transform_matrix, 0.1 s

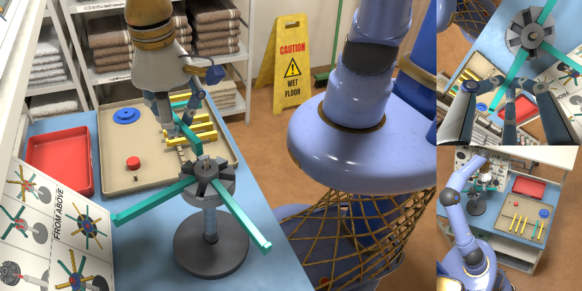R 508 95 247, -9 -3 -100, 97 21 -9, 7, tips 0 -18 146, 8 5 144, -4 5 146. Base. Camera 574 536 585, -23 -72 -66, -95 32 -2
matrix: -0.208 0.974 -0.089 0.508 0.978 0.207 -0.026 0.095 -0.007 -0.093 -0.996 0.247; gripper: 0.007; thumb: 0.000 -0.018 0.146; index: 0.008 0.005 0.144; middle: -0.004 0.005 0.146
base: 0.000 0.000 0.000

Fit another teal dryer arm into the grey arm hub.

gripper: 0.000; thumb: 0.000 -0.008 0.141; index: 0.001 0.000 0.139; middle: 0.003 -0.004 0.140
